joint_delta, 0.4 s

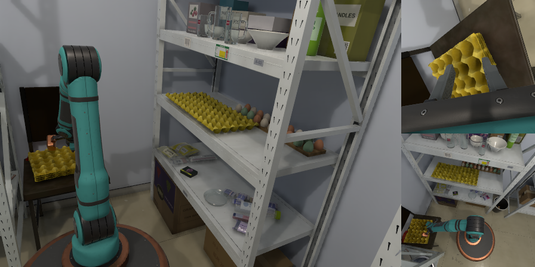R joints -21 3 135 -56 24 -23, 626 137 666, 53 -15 -83, -85 -10 -52, 46. Base. Camera -827 -140 1410, 89 -24 -39, -22 -97 10

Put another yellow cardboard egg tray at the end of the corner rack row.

R431547524344424601500 B500500500
